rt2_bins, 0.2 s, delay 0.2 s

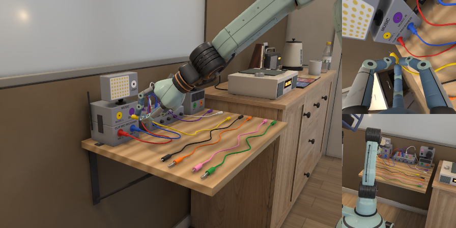R 562 188 111, 71 23 -67, -66 -13 -74, 7, tips 0 -17 146, 9 2 143, -8 2 143. Base. Camera 17 776 348, 58 -77 -28, -80 -60 0

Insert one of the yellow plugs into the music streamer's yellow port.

0 137 128 125 129 131 112 255 128 128 128 128 128 128 128 128 128 128 128 128
